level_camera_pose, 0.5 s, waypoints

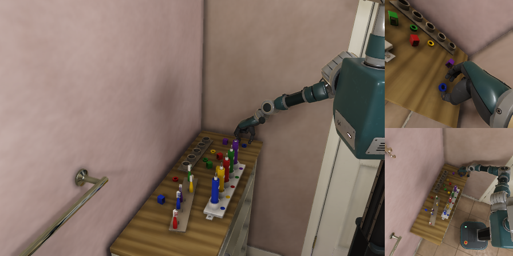R 267 809 1422, 0 100 0, -93 0 37, 36, tips 15 21 124, 24 72 125, 6 72 125, -10 40 66, -21 39 60. Base. Camera 1703, 0 46 89, 100 -1 0
R567702606500600500407500537036t500500500i500500500m500500500r500500500l500500500 B500500500

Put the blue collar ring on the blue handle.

R567708605500600500407500537030t500503500i500497500m500496499l501500499
